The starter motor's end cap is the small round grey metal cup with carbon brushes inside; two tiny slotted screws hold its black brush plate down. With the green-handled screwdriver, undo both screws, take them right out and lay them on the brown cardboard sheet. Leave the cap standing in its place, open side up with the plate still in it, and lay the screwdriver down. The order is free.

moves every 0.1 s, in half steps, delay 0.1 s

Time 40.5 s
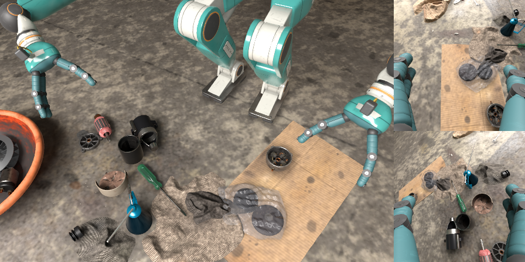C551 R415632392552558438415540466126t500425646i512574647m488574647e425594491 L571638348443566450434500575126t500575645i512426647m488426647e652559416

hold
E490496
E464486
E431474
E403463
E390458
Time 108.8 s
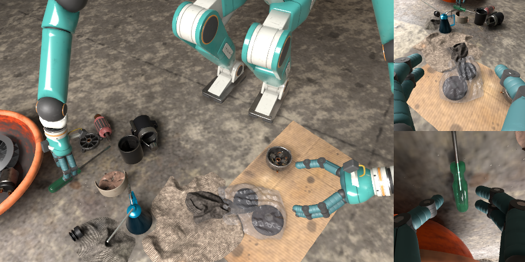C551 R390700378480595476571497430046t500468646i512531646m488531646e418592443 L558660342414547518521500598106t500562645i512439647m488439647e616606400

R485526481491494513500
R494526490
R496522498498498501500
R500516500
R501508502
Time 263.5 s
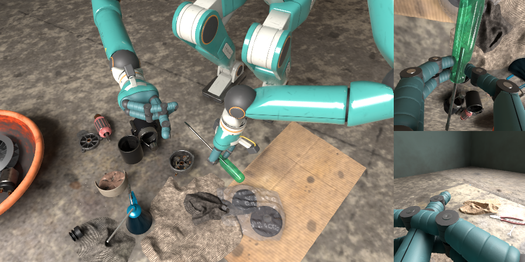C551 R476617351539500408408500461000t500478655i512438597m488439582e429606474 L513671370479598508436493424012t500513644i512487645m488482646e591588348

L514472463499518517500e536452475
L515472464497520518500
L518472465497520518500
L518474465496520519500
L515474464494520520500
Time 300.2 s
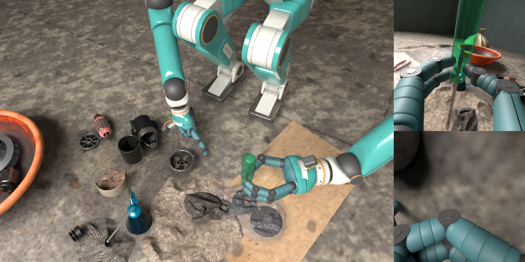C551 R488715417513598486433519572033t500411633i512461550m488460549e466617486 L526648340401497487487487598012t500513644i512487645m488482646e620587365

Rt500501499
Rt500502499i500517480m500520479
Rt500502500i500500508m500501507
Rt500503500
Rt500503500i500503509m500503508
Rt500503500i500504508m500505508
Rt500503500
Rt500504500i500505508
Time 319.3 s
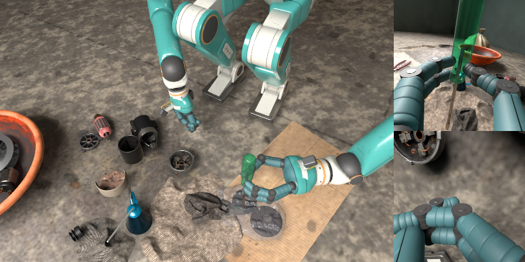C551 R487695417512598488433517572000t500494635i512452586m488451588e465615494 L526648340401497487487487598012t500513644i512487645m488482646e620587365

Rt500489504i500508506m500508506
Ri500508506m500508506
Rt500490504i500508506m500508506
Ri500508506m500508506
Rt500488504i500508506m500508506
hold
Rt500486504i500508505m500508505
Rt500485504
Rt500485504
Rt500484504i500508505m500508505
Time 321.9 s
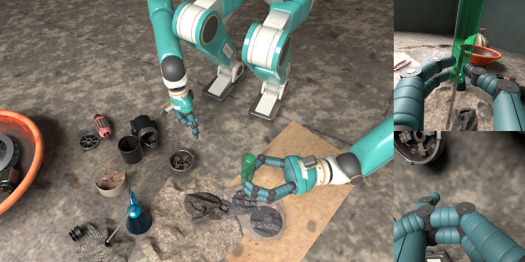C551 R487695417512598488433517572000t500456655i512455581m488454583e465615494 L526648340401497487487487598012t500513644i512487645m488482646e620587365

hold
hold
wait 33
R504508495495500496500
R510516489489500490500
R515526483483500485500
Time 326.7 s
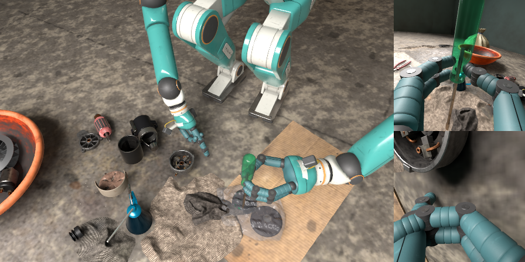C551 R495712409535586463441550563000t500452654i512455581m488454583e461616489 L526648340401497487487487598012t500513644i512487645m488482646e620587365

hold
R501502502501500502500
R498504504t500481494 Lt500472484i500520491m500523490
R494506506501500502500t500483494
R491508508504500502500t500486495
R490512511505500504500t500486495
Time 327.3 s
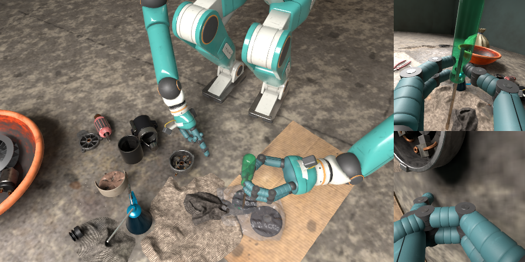C551 R495712409534587464441550564000t500451654i512455580m488454582e462616489 L526648340401497487487487598012t500513644i512487646m488482646e620587365

R488516515505500504500
R485518517506500506500t500486495i500508505m500508505
R484520520
R482522521509500506500t500487495i500508506m500508506
R482524521i500508506m500508506
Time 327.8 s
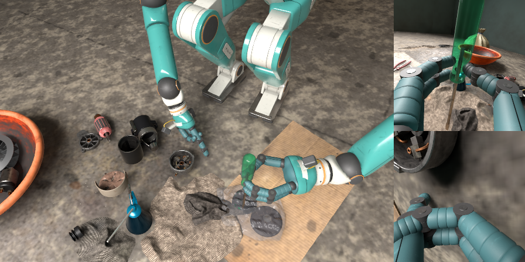C551 R493713411533587464440549564000t500444653i512453579m488452581e461616489 L526648340401497487487487598012t500513644i512487646m488482646e620587365

R482524521510500508500t500490495i500508506m500508506
Rt500490495i500508506m500508506
Rt500491495i500508506m500508506
Rt500491495i500508506m500508506
Rt500492495i500508506m500508506
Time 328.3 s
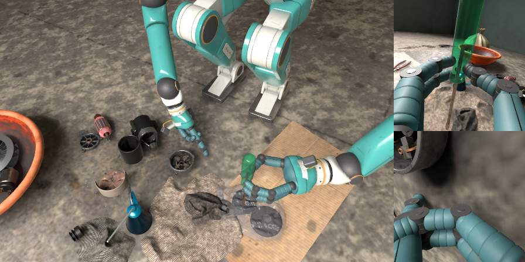C551 R492715412532588465439547564000t500437651i512451577m488450579e461616489 L526648340401497487487487598012t500513644i512487646m488482646e620587365

R490518514t500492495i500508506m500508506
R487518517510502508500i500508506m500508506
R484520520514502510500t500493494i500508506m500508506
R482524521515500512500t500493494i500508506m500508506
R481526522515500512500t500493494i500507506m500507506
R482524523t500493494
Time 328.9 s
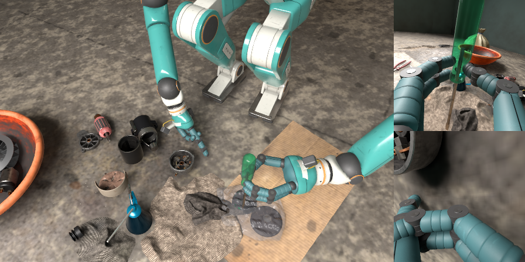C551 R491715413529590468438543565000t500431648i512449575m488447577e463616489 L526648340401497487487487598012t500513644i512487646m488482646e620587365

Rt500493494i500507507m500507507
R486522519t500493493i500507506m500507506
Rt500492493
Rt500491492i500507507m500507507
R486520519514500510500t500489492i500507507m500507507
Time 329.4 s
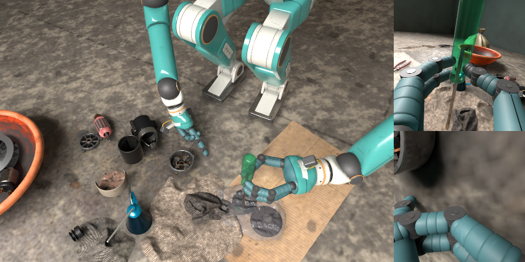C551 R491716414528591469438542566003t500426645i512446572m488445574e463616489 L526648340401497487487487598012t500513644i512487646m488482646e620587365

R482522521515500512500t500487492i500507507m500507507
R483522522516502514500t500488492i500507507m500507507
R483524522517502513500t500489494m500507507
R486522519t500494496i500507507
Rt500502500
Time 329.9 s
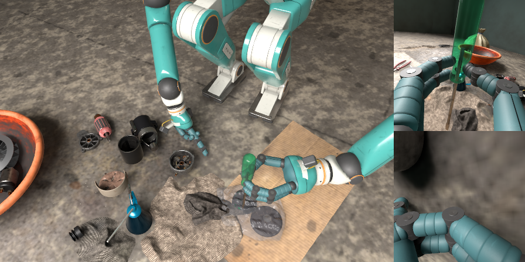C551 R489717416525593473436536568014t500414640i512446572m488444574e464616489 L526648340401497487487487598012t500513644i512487646m488482646e620587365

Rt500510505
hold
Rt500522507i500513526m500514526
Rt500541502i500541559m500542558
Rt500530500i500587575m500587574
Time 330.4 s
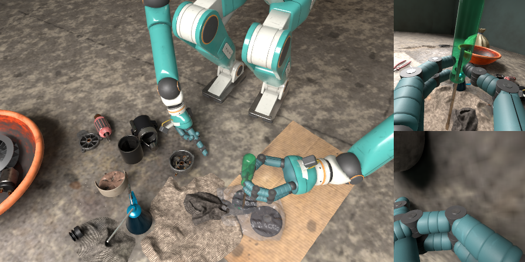C551 R490715414526592471437539567005t500426646i512448575m488447576e464616489 L526648340401497487487488598012t500513644i512487646m488482646e620587365

Rt500510496i500616574m500615573
Rt500494494i500626574m500618576
Rt500485490i500628573m500629572
Rt500480484i500641566m500644564
Rt500471473i500650561m500653559
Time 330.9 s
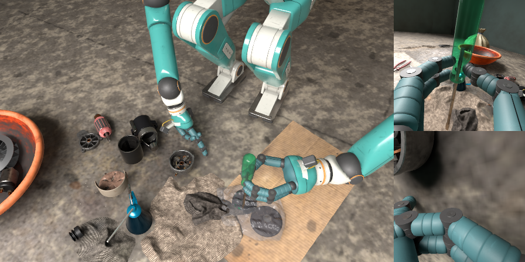C551 R489716414526592472437538567001t500423643i512442575m488440576e464616489 L526648340401497487487487598012t500513644i512487646m488482646e620587365

Rt500469467i500656558m500653560
Rt500471467i500655559m500652561
R491516515510500508500t500471469i500652564
Rt500472472e499500491
Rt500472471i500653566
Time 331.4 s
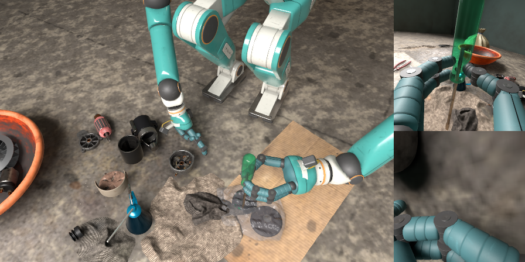C551 R488718416523594474436535569004t500417634i512438571m488437572e464617488 L526648340401497487487487598012t500513644i512487646m488482646e620587365

R491512513509500506500t500471470
R489512516514500510500t500471469
R487514520516500514500t500471469
R483516522517500515500
R483516522517500513500t500473471
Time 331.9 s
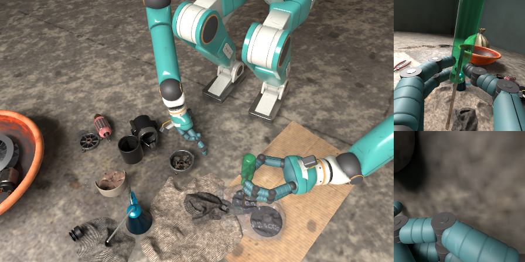C551 R488718416519596479435528570006t500413630i512437569m488435570e465617488 L526648340401497487487487598012t500513644i512487646m488482646e620587365

R485518521514500510500
Rm500658568
Rt500477474
Ri500656569m500662565
hold
hold
Rt500478475m500656570
Rt500478475
Rt500478475m500657569
Rm500658568
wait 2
Rm500661565
Rm500662565
hold
Rm500655569
Rt500479476m500656569
R486518519513500509500m500657568
R485518521515500512500m500658568
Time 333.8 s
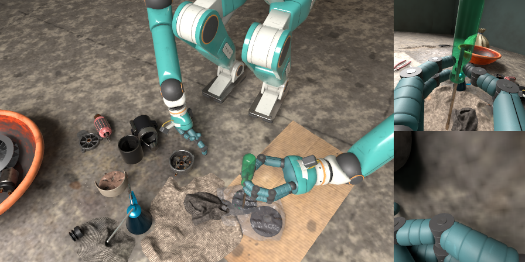C551 R487718417518596480434527570007t500412628i512436568m488434569e466617487 L526648340401497487487487598012t500513644i512487646m488482646e620587365

R482518523519500514500
R479520527520500516500t500479477m500661565
R478520528521500518500m500662565
Rm500662565
R481524526m500656570
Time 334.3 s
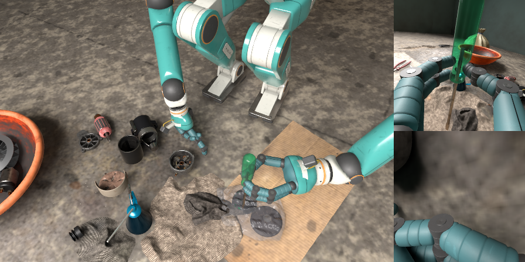C551 R487717417513598485433520571009t500409627i512436567m488434568e467617487 L526648340401497487487487598012t500513644i512487646m488482646e620587365

Rm500657569
Rt500482479m500658569
Rm500659568
Rm500662566
Rm500662565
Rm500656570
Rm500656570
Rt500482480m500658569
Rm500658569
Rm500661566
Rt500483480m500662565
Rm500662565
Rm500656569
Rm500657569
Rm500658568
hold
R479524527519502514500m500662565
R477524531523502518500t500484481
R475526532524502520500m500656570
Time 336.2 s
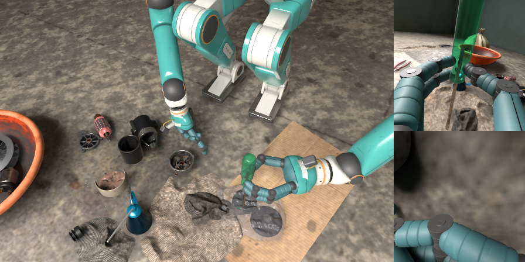C551 R486716418512598487433518572009t500408627i512436567m488434568e468617486 L526648340401497487487487598012t500513644i512487646m488482646e620587365

R474528533524502520500m500656570
R474528533523502518500m500658569
hold
Rm500661566
Rm500662566
Rt500486483
Rm500656570
Rm500657570
R475532532m500658569
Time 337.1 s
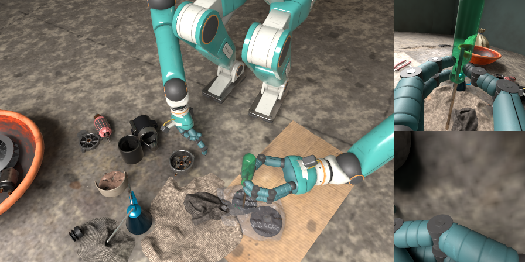C551 R486716418510599489432515572010t500407626i512435567m488434568e468617486 L526648340401497487487487598012t500513644i512487646m488482646e620587365

Rt500487483
Rm500662566
hold
Rm500656570
hold
Rt500488484m500658569
Ri500657570
Ri500657570m500661566
Ri500657570m500662566
Rm500662565
Ri500657570m500656570
Rm500657569
Ri500657570m500658569
Ri500657570
Ri500657570m500662566
Ri500657570
Rt500488485i500657570m500656570
Ri500657570
Ri500657570m500658569
Ri500657570
Rt500489485i500657570m500661566
Ri500657570m500662566
Ri500657570
Ri500657570m500656570
Ri500657570m500657570
R477530531i500657570m500658569
R481526526519502514500i500657570
R485522521514500510500i500657570m500662566
R490514514509500506500i500657570
R495504508508500505500m500656570
R501490502505500504500i500657569m500656569
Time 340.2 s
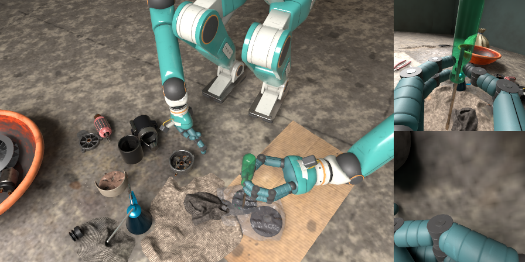C551 R486715418511599488432517571003t500414629i512435570m488434570e468617487 L526648340401497487487487598012t500513644i512487646m488482646e620587365

R503474501504500502500t500483482m500657567e496500509
R503456498t500480481i500657566m500657566e494498516
R502444499t500483487i500656565e497496521
R500442500t500485489i500656565e499494522
R500442500t500484489i500656564m500657564e498494520
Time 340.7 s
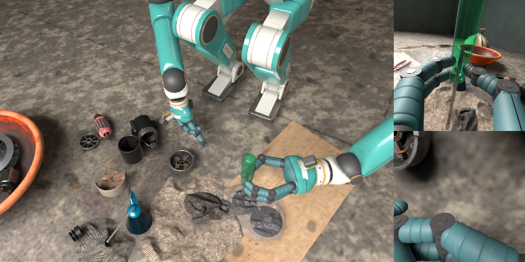C551 R486702418510599489432515572000t500424635i512436575m488436575e467616492 L526648340401497487487487598012t500513644i512487646m488482646e620587365

R500444500t500484489e497496518
R500448500t500481486e497496514
R500460500t500483489e499498510
R502474499t500480485e499498506
Rt500482488
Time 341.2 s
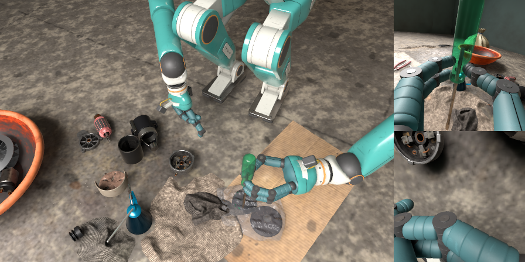C551 R486691418510599489432515572000t500428637i512437577m488436577e466615496 L526648340401497487487487598012t500513644i512487646m488482646e620587365

R500498500t500478485m500656560
Rt500478485
Rt500480486
Rt500481488
Rt500478485
Rt500501498i500654560
Rt500510500i500655559m500657558
Rt500511501i500655558m500658557
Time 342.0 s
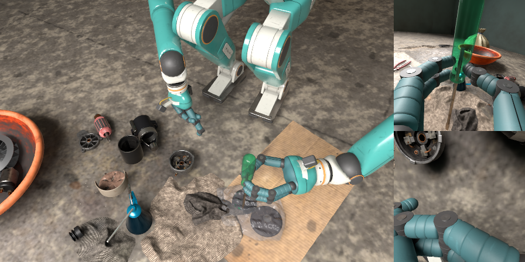C551 R486691418510599489432515572000t500448641i512439584m488438584e466615496 L526648340401497487487487598012t500513644i512487646m488482646e620587365

Rt500520502i500655554
Rt500517500i500654550m500656549
Ri500654547m500656545
Rt500498498
Rt500489500
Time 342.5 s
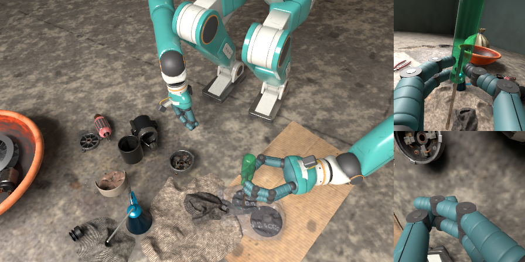C551 R486691418510599489432515572000t500496636i512474636m488472634e466615496 L526648340401497487487487598012t500513644i512487646m488482646e620587365

Rt500489500
Rt500503497i500545480m500549479
Rt500505497
Rt500499501i500505496
Rt500492507
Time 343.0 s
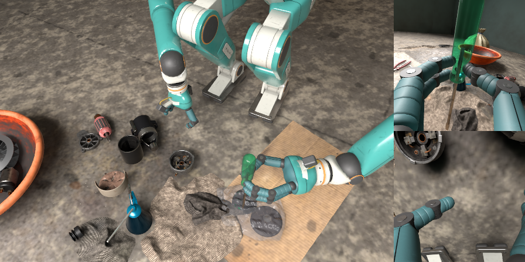C551 R486691418510599489432515572094t500484637i512594635m488596634e466615496 L526648340401497487487487598012t500513644i512487646m488482646e620587365

Rt500491508m500501499
Rt500495505
hold
Rt500501500
Rt500502499
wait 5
Ri500492506m500492506
Ri500484510m500483511
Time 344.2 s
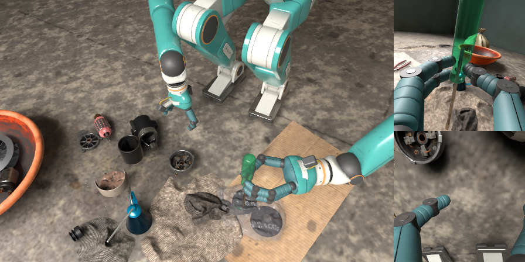C551 R486691418510599489432515572100t500478643i512594634m488596633e466615496 L526648340401497487487487598012t500513644i512487646m488482646e620587365

Ri500478511m500480511
Ri500478510m500478510
Ri500477508m500477509
Ri500477506m500477507
Rt500499500i500476504m500476505
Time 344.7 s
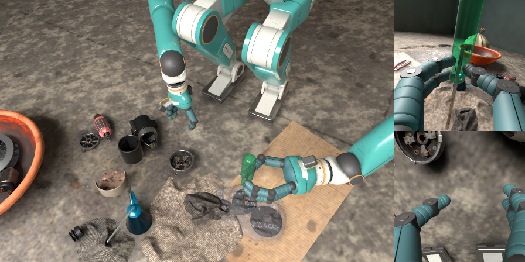C551 R486691418510599489432515572069t500478644i512563650m488566649e466615496 L526648340401497487487487598012t500513644i512487646m488482646e620587365

Rt500498501i500476502m500476503
Rt500497501i500476500m500476501
Rt500497501i500477498m500476499
Rt500498501i500477496m500477497
Ri500478495m500477496
